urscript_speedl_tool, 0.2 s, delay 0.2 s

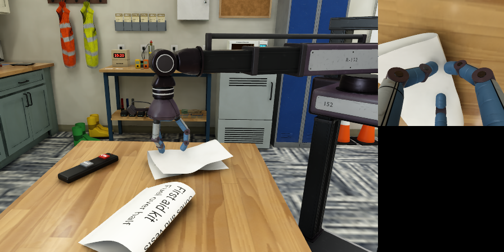R -71 317 767, 0 100 0, 44 0 90, 38, tips 0 -14 147, 12 7 146, -47 27 146. Camera 1260, 0 31 95, 100 -1 0

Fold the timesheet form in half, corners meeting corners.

speedl(in_tool([0.010, 0.020, -0.020, 0.27, 0.49, 0.00]), a=5)
rq_move(185)
set_thumb([0.000, 0.000, 0.000])
set_index([0.000, 0.000, 0.000])
set_middle([0.000, 0.000, 0.000])
